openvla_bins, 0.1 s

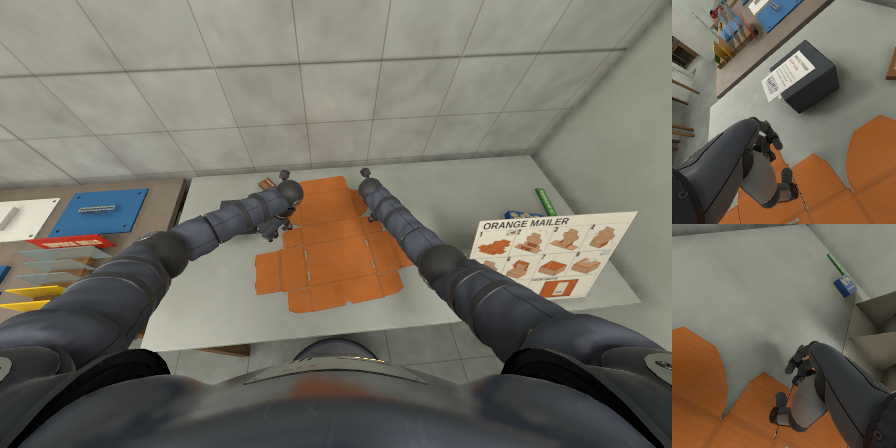R 165 -10 883, -17 55 82, 97 -7 25, 17, tips 17 24 106, 17 69 107, 6 43 74, -10 40 66, -22 39 60. L -193 28 807, 17 50 85, 97 -23 -6, 17, tips 17 -25 107, 17 -70 107, 6 -44 74, -10 -40 66, -21 -39 60. Base. Head 0 58. Camera 767, 0 -53 -85

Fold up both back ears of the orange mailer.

128 128 128 128 128 128 45 128 128 128 128 128 128 128 128 128 128 128 128 128 128 128 129 134 138 128 127 127 45 128 128 128 128 128 128 128 128 128 128 128 128 128 128 128 128 128 128 128 128
